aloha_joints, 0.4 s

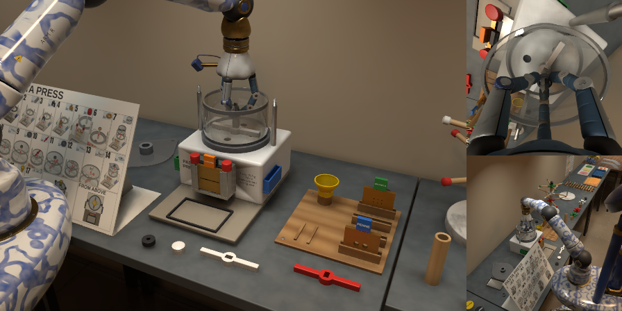R joints 24 47 -24 66 19 72 -35, 519 -345 209, -1 3 -100, 97 -23 -1, 19, tips 0 -16 146, 15 9 145, -16 9 145. Torso joints 572. Base. Camera -490 -583 654, 85 21 -48, 23 -97 -2
[0.424, 0.823, -0.426, 1.155, 0.340, 1.251, -0.603, 0.13, 0.000, -0.016, 0.146, 0.015, 0.009, 0.145, -0.016, 0.009, 0.145, 0.572, 0.000, 0.000, 0.000]

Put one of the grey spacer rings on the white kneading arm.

[0.425, 0.853, -0.412, 1.198, 0.350, 1.178, -0.613, 0.03, -0.001, 0.006, 0.133, -0.013, -0.008, 0.124, 0.013, -0.007, 0.124, 0.572, 0.000, 0.000, 0.000]
